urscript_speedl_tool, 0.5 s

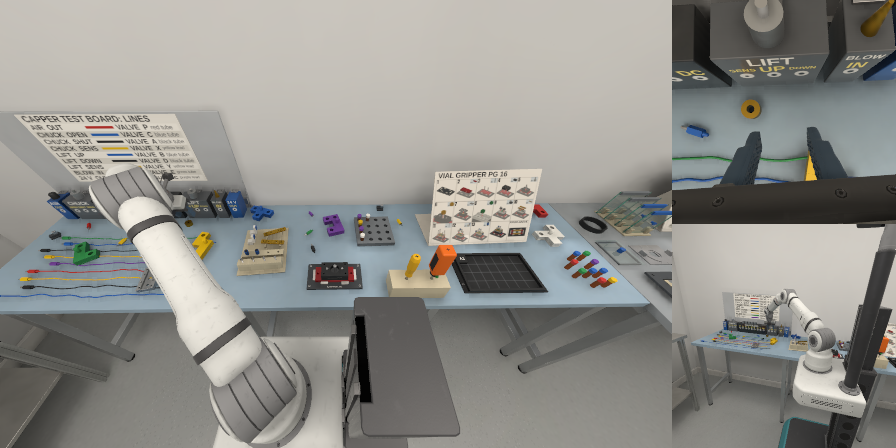R -613 626 666, -3 91 41, 100 0 6, 45. Base. Head -90 46. Camera 738, 0 72 70, 100 0 0

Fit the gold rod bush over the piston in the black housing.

speedl(in_tool([0.018, -0.070, 0.039, 0.12, 0.07, -0.30]), a=5)
rq_move(150)
set_base([0.000, 0.000, 0.000])
set_head([0.00, 0.00])
